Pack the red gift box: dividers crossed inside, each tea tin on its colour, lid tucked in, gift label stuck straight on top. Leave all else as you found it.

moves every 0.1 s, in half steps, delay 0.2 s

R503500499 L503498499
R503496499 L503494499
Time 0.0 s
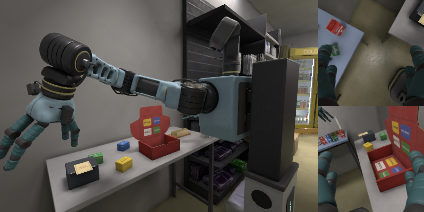C506 R549543491412516455460526588112t519434631i519566631m481566631r481434631e641570465 L432530332459590512536505593112t519566631i519434631m481434631r481566631e466490400

R503486499e500486500 L503486499e500488500
R503470499e500472500 L503472499e500472500
R503456499e500456500 L503456499e500456500
R503444499e498450503 L503444499e500448500
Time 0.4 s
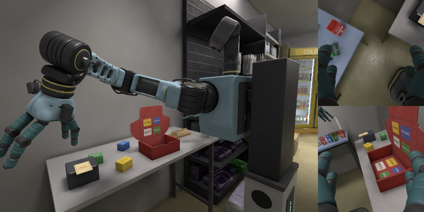C506 R549542491412516455460526588112t519434631i519566631m481566631r481434631e641570465 L432529332459590512536505593112t519566631i519434631m481434631r481566631e466489400

R503436499e498446508 L503434499e500444500
R503438499e499448506 L503438499e500446500
R501444498e499450502 L503444499e500448500
R501450498e500450500 L503450499e500450500
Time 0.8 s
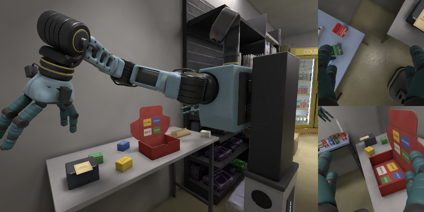C506 R549532491412516455460525588112t519434631i519566631m481566631r481434631e641561465 L432519332459590511536505593112t519566631i519434631m481434631r481566631e466481400

R501450498e500450500 L501450498e500450500
R503450499e500450500 L501450498e500450500
R503450499e500450500 L503448499e500450500
R503452499e500450500 L503450499e500450500
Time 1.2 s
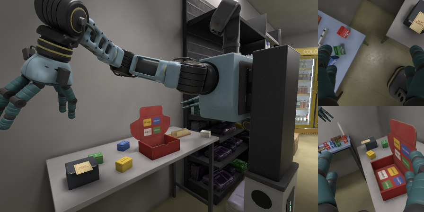C506 R549521491412516455460526588112t519434631i519566631m481566631r481434631e641550466 L432509332459590511536505593112t519566631i519434631m481434631r481566631e466469400

R503452499e500450500 L503450499e500452500
R503450499e500450500 L503450499e500452500
R503450499e498450499 L503450499e500450500
R503454499e499450497 L503454499e501450503
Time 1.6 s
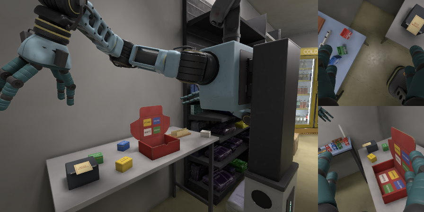C506 R549514491412516455460526588112t519434631i519566631m481566631r481434631e641543466 L432501332459590512536505593112t519566631i519434631m481434631r481566631e466462400

R503464499e500452493 L503462499e501454503
R503476499e501468494 L503476499
hold
hold
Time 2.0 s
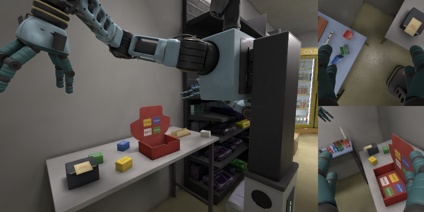C506 R549506491412516455460526588112t519434631i519566631m481566631r481434631e641533465 L432493332459590511536505593112t519566631i519434631m481434631r481566631e466452400

hold
R503498499 B501501500
B509506499
B522515498
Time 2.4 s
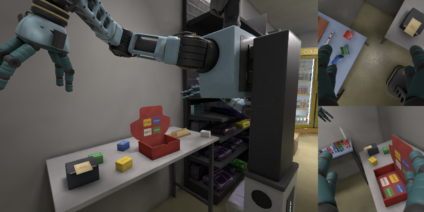C506 R549506491412516455460526588112t519434631i519566631m481566631r481434631e641533465 L431493332459590511536505593112t519566631i519434631m481434631r481566631e466452400

B534523498
B540527498
B540526498
B532521498
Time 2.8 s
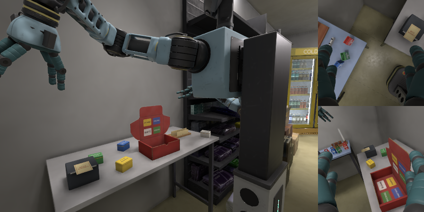C506 R539505495412516456460525588112t519434631i519566631m481566631r481434631e632532467 L421492336458590512537505593112t519566631i519434631m481434631r481566631e457452403

B519513499
hold
hold
hold
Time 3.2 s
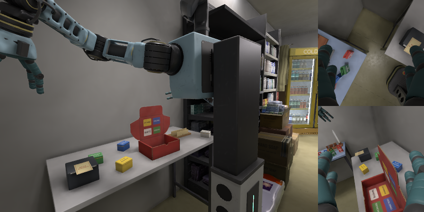C506 R523506501412517456461526588112t519434631i519566631m481566631r481434631e618532472 L404494342460591512537505593112t519566631i519434631m481434631r481566631e441452409

hold
hold
hold
L501500498
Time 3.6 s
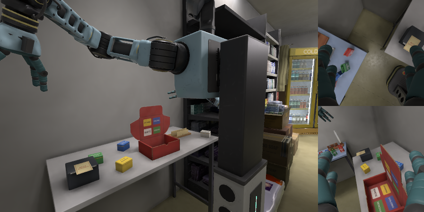C506 R526506499412516456460525588112t519434631i519566631m481566631r481434631e618532472 L408493341459590512537505593112t519566631i519434631m481434631r481566631e442452409

hold
hold
hold
hold
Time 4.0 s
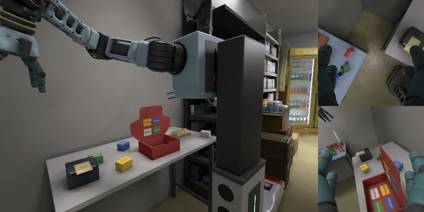C506 R525506499412516456461525588112t519434631i519566631m481566631r481434631e617532472 L407493341459590512537505593112t519566631i519434631m481434631r481566631e441452409

hold
Re520490510
Re552470527
Re578448545
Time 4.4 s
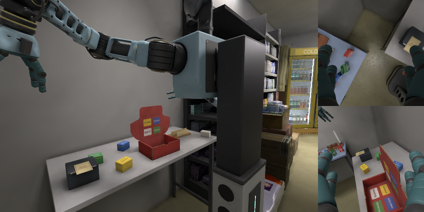C506 R525506500412516456461526588112t519434631i519566631m481566631r481434631e617532472 L406493341459590512537505593112t519566631i519434631m481434631r481566631e441452409

Re587432553
Re581422555
Re571416553
Re562412552
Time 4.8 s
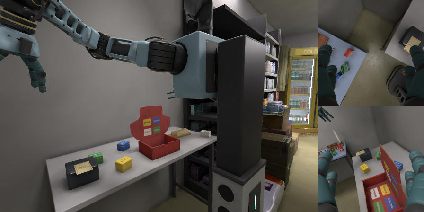C506 R525506500412517456460525588112t519434631i519566631m481566631r481434631e632521481 L407493341459590512537505593112t519566631i519434631m481434631r481566631e441452409

Re551410550
R500502500494502499500t500511500i500490500m500490500r500510500e536424541 L499496506498496499500t500490500i500510500m500510500r500490500
R493506507485508493500t500512500i500488500m500488500r500512500e517450529 L493488526492486498500t500496501i500507502m500507502r500493502
R483514520471516487500t500511500i500489500m500489500r500511500e504474521 L480482556483476501500t500498500i500502500m500502500r500498500
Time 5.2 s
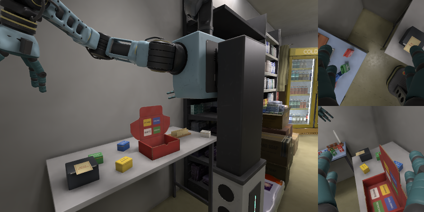C506 R525506500412516456461526588112t519435631i519565631m481565631r481435631e640510488 L407493341459590512537505593112t519566631i519434631m481434631r481566631e441452409

R473522533453526478500t500511499i500490499m500490499r500510499 L464480590472464507500t500496499i500503499m500503499r500497499
R464528544440534472500t500511500i500489500m500489500r500511500 L451490618465464519500t500497499i500502499m500502499r500498499
R459532548431540472500t500511500i500489500m500489500r500511500 L443508632460474532500t500496499i500503499m500503499r500497499
R458536549428544472500t500512500i500489500m500489500r500511500 L439526629458496542500t500496501i500506501m500506501r500494501
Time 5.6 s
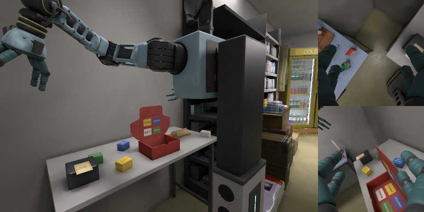C506 R520509505408517464477551583080t519453631i519549631m481549631r481451631e641502494 L400490355456589490519520596100t519558631i519442631m481442631r481558631e452461428

R461536549427546477500t500512500i500489500m500489500r500511500 L436540620458520549500t500488502i500517502m500517502r500483502e630648568
R464538548427546481500t500512500i500489500m500489500r500511500 L440548606457540547500t500500501i500501500m500501500r500499500e613672522
R466538547426546487500t500512500i500489500m500489500r500511500 L447552594456554541500t500503499e594686478
R469540547425548492500t500512500i500488500m500488500r500512500 L455550585454564533500e575678443
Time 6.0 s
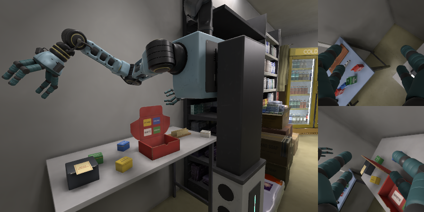C506 R513515514404519479503581559056t519466631i519538631m481538631r481462631e638501498 L390494374436572472513545588083t519550632i519451633m481451633r481549633e469479442

R474540547425548496500t500505500i500488500m500488500r500512500 L463548576451570526500i500496499m500496499r500504499e560664413
R479542546423548502500t500505500i500494500m500494500r500506500 L472544569450572521500e547650388
R486542543425548508500i500494500m500494500r500506500 L480542563447572517500e536636365
R491542541424546512500t500505499i500494498m500494498r500506498 L487540563448570513500e524616350
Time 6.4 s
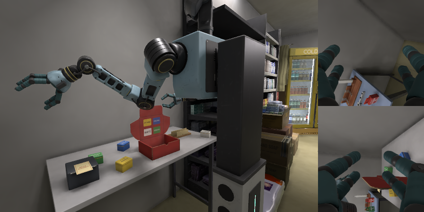C506 R508522523402518498517598513032t519477631i519525632m481525632r481475632e635502500 L382503390416551483530572563094t519555631i519445631m481445631r481555631e484510435

R499540539425546520500t500501500i500497500m500497500r500503500 L493538561445570509500e513584360
R504538535426544525500 L496534563443570505500
R511538532429544532500 L500530561441570504500
R517536529431542535500 L503526560440570503500
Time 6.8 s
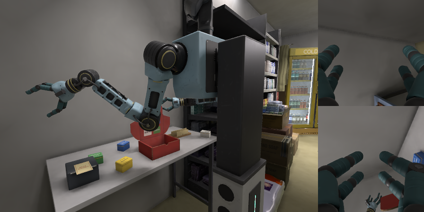C506 R506530531402513518506593464023t519481631i519520631m481520631r481480631e632507499 L379510402410543504543588521095t519556631i519444631m481444631r481556631e489531411

R521536527433544541500 L505522561441568501500
R525536525433544544500 L507520561439566500500
R529536522437546546500 L507518561438564497500
R531536522437546546500 L510518560437564496500
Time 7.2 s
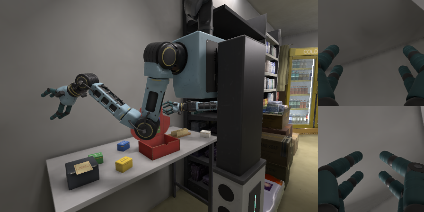C506 R509536537408504539474568431024t519480631i519521631m481521631r481479631e629522484 L380515414415547524541587472095t519556631i519444631m481444631r481556631e488536396

R532538524437546546500 L512518561436564494500
R531544530434544539500 L518520563436564494500
R524552541430544530500 L521524565437564492500
R519558549426544518500 L526526572438564490500
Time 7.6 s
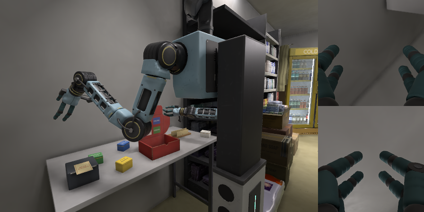C506 R514543542421501561441526424024t519480631i519521631m481521631r481479631e619534462 L382519425428561534524567430095t519556631i519444631m481444631r481556631e479534385

R520560552421542510500 L531532580438564486500
R524554550420540505500 L536538583439564481500e432458526
R532544543419540502500 L541546586441562478500
R537534535420542500500 L549556589443560474500
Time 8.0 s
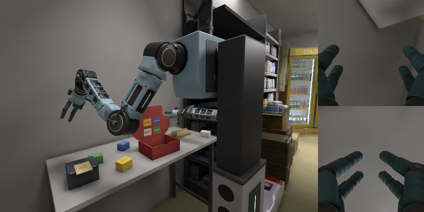C506 R518554551438524574422486439024t519480631i519521631m481521631r481479631e612536460 L387526439446578532495536407095t519556631i519444631m481444631r481556631e467529382

R544522524424546498500 L558568589448558470500
R548518513428550496500 L566578587454550467500
R552518504431556490500 L573582587464538464500
R553524497436560486500 L581586582473520464500
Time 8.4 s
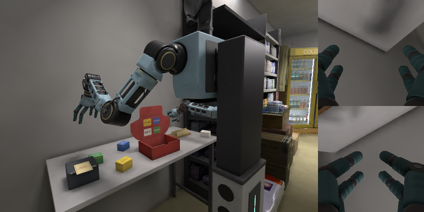C506 R525560557457559568410464474024t519480631i519521631m481521631r481479631e608536469 L397537455470594518464506407095t519556631i519444631m481444631r481556631e457521391

R550528495443566482500 L586588578481502470500
R543532498450572479500 L593588574487492476500
R535530505455576477500 L601582573493490484500
R526528507459578479500 L603574573
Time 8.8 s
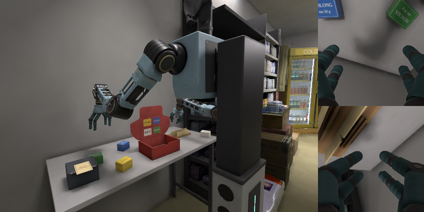C506 R534566557485585551407470522024t519480631i519521631m481521631r481479631e596536473 L411554470492600504455499411095t519556631i519444631m481444631r481556631e458517405

R523526505463578484500 L603568573
R521522501468570487500 L591558565
R515516498476554493500 L572544551
R509510496484536495500 L548528532
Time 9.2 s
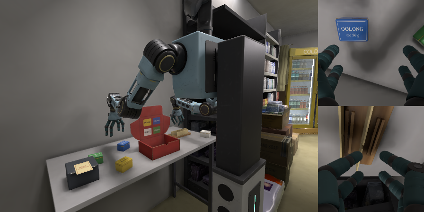C506 R539571557514595528426491567024t519480631i519521631m481521631r481479631e580531481 L429567483497600501458499409095t519556631i519444631m481444631r481556631e466519414

R505504496 L527514514
hold
hold
R501498498500500500500
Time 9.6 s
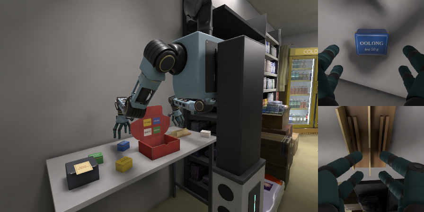C506 R541573557521597515442500581024t519480631i519521631m481521631r481479631e573526485 L437572489496600501458500409095t519556631i519444631m481444631r481556631e472520418

hold
hold
hold
hold
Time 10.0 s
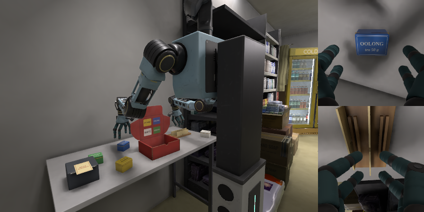C506 R541573557521597515442500581024t519480631i519521631m481521631r481479631e573526485 L437572489497600501458500409095t519556631i519444631m481444631r481556631e472520418

R505498496 L500496496
hold
hold
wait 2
R501512498t500502499i500496499m500496499r500504499
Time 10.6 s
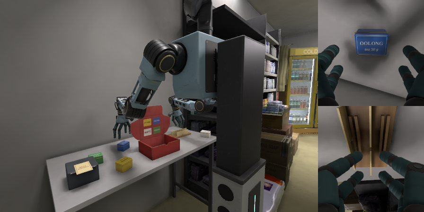C506 R542573557521597515442500581024t519480631i519521631m481521631r481479631e574527485 L437572488497600501458500409095t519556631i519444631m481444631r481556631e472520418

R501528498t500508497i500488496m500488496r500512496
R500550496500502500500t500503499i500495498m500495498r500505498
R500562496t500507498i500488496m500488496r500512496
R500560496t500499501i500500501m500500501r500500501
R501546498t500505498i500492497m500492497r500508497
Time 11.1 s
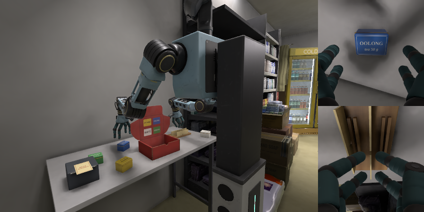C506 R542578557521597515442500582012t519485629i519513629m481513629r481487629e574527485 L437572488497600501458500409095t519556631i519444631m481444631r481556631e472520418

R501526498t500497502i500506503m500506503r500494503
hold
Rm500508503r500492503
Rm500504501r500496501
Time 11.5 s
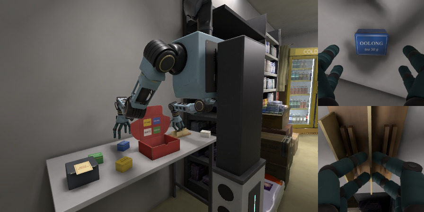C506 R541587557522597514443501582005t519487629i519509628m481509628r481491628e573526485 L437572488497600501458500409095t519556631i519444631m481444631r481556631e472520418

hold
Rt500505500i500495500m500495500r500505500
Rm500495500r500505500
Rt500505500i500495500m500495500r500505500
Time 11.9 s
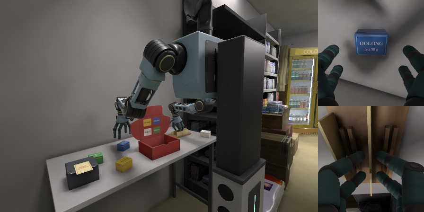C506 R541587557521597515443500582015t519484631i519515631m481516631r481484631e573527485 L437572488497600501458500409095t519556631i519444631m481444631r481556631e472520418

Rt500505500i500495500m500495500r500505500
Rt500505500i500495500m500495500r500505500
Rt500505500i500495500m500495500r500505500
Rt500501500i500499500m500495500r500505500
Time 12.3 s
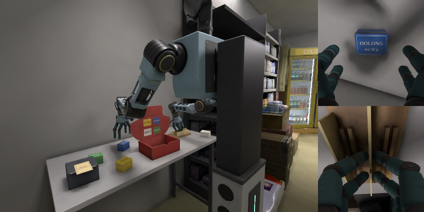C506 R541587557521597515443500582003t519490631i519510631m481511631r481489631e573527485 L437572488497600501458500409095t519556631i519444631m481444631r481556631e472520418

Rt500506497i500490495m500491496r500508496
Rt500512494i500481490m500483491r500517491
Rt500516491i500476486m500477486r500523486
hold
Re517496515
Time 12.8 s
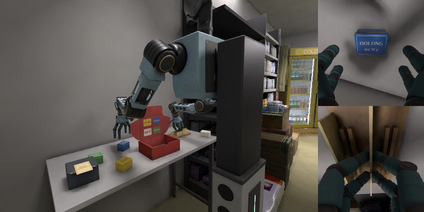C506 R541587557521597515443500582000t519493631i519507631m481507631r481493631e573527485 L437572488497600501458500409095t519556631i519444631m481444631r481556631e472520418

R501496498i500477486e535494531
Re550488545
Re551482550
R504500498500500500500e549474554
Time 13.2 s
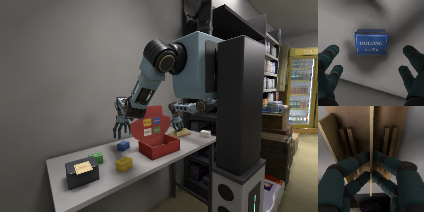C506 R541587557521597515443500582000t519494630i519507631m481506631r481493631e576526487 L437572488497600501458500409095t519556631i519444631m481444631r481556631e472520418

R502500497e545468553
Re538462554
Re531458552
Re525454551
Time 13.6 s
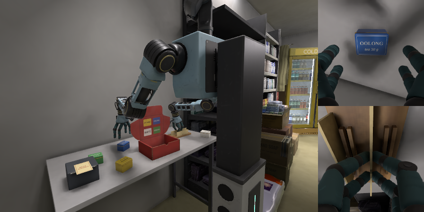C506 R541587557522596516442500582000t519494630i519507631m481506631r481493631e587521498 L437572489497600501458500409095t519556631i519444631m481444631r481556631e472520418

Re519450549
Re511446547
Re506444544
R502498497e499444539
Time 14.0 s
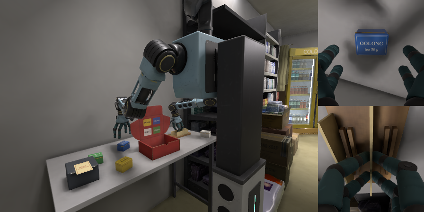C506 R541587557522596516442500582000t519494630i519507631m481506631r481493631e590516505 L437572489497600501458500409095t519556631i519444631m481444631r481556631e472520418

Re494444536
Re487442532
R503494499e485444528
R503482499e492456521
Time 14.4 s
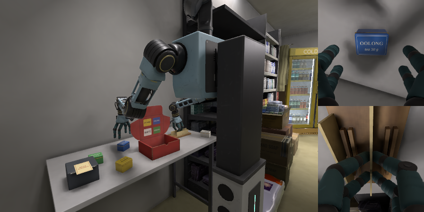C506 R541587556522596516442500582000t519494630i519507631m481506631r481493631e592506512 L437572489497600501458500409095t519556631i519444631m481444631r481556631e472520418

R503464499e504466517
R502434497
R504408490
R512400465
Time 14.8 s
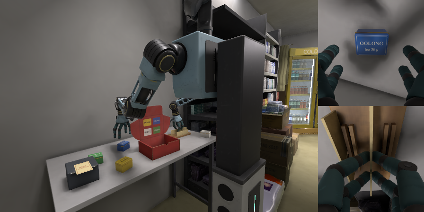C506 R541583557521596516443499582000t519494630i519507631m481506631r481493631e591497516 L437572489497600501458500409095t519556631i519444631m481444631r481556631e472520418

R526410431
R538440396t500514493
R544468375
R536490360498498499500e549496493
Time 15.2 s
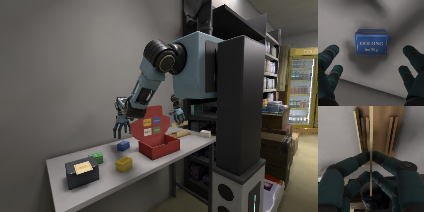C506 R545566547521597516442499582000t519494630i519507631m481506631r481493631e604489519 L437572489497600501458500409095t519556631i519444631m481444631r481556631e472520418

R521496355e525502494
R491498358
R459500364
R425500377e411528504
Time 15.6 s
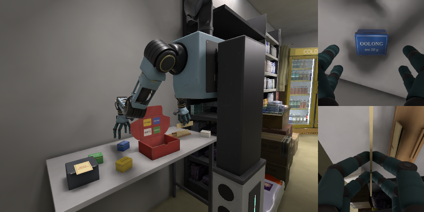C506 R549565523521597516442499581000t519494630i519507631m481506631r481493631e611489518 L437572488497600501458500409095t519556631i519444631m481444631r481556631e471520418

R404500389498498499500e385528500
R391500403e370528491
R384500410e368530478
R379500414e369528465
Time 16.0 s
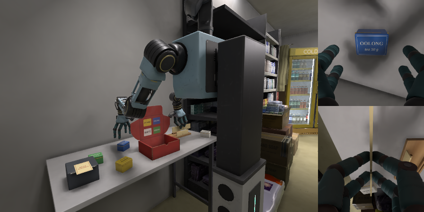C506 R534565503521596516441500581000t519494630i519507631m481506631r481493631e593494518 L437572489497600501458500409095t519556631i519444631m481444631r481556631e472520418

R380500417e369522453
R380500417499498502500
R384504417
R400526429
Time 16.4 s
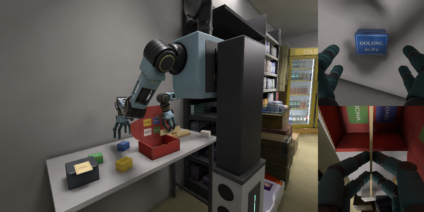C506 R515566490522596516441500581000t519494630i519507631m481506631r481493631e575498513 L437572488497600501458500409095t519556631i519444631m481444631r481556631e472520418

R425548447501498503500
R458560469
R484556488
R498538499
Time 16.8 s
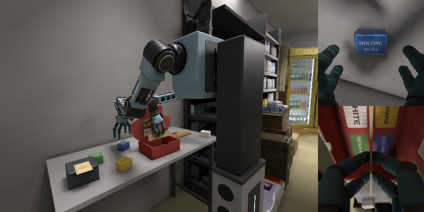C506 R498571478522596516440501580000t519494630i519507631m481506631r481493631e557501500 L437572488497600502458500409095t519556631i519444631m481444631r481556631e472520418

hold
hold
hold
R503500499
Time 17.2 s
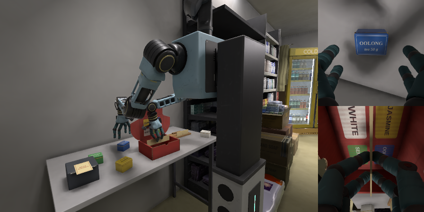C506 R497577477521596516440500580000t519494630i519507631m481506631r481493631e554504496 L437572488497600501458500409095t519556631i519444631m481444631r481556631e472520418

R503502499
R503512499
R503524499499498502500
R503538499
R503546499
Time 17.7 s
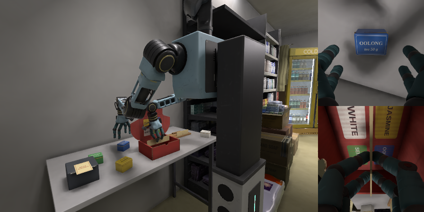C506 R497579477521596516440500580000t519494630i519507631m481506631r481493631e555505495 L437572488497600501458500409095t519556631i519444631m481444631r481556631e472520418

R503544499
R503538499
R503528499t500513494i500478487m500478486r500522486
R503522499
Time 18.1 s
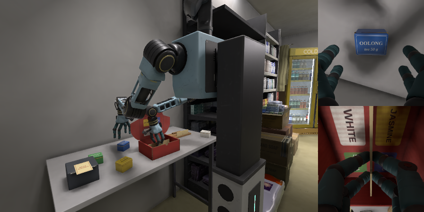C506 R497586477521597515439500580000t519494630i519507631m481506631r481493631e554508492 L437572488497600501458500409095t519556631i519444631m481444631r481556631e472520418

Re495498497
hold
hold
hold
